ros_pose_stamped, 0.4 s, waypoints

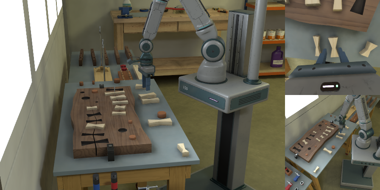R 306 -225 67, 0 0 -100, -23 -97 0, 39. Base. Camera 1357 1238 723, -54 -76 -36, -82 57 0
pose: {position: {x: 0.3060, y: -0.2247, z: 0.0675}, orientation: {x: -0.993, y: 0.117, z: 0.000, w: 0.002}}
gripper: {position: 0.0386}
base: {forward: 0.0000, left: 0.0000, turn_left: 0.000}

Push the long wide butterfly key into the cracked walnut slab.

pose: {position: {x: 0.2966, y: -0.2278, z: 0.0644}, orientation: {x: -0.994, y: 0.110, z: 0.001, w: 0.002}}
base: {forward: 0.0001, left: 0.0000, turn_left: 0.000}
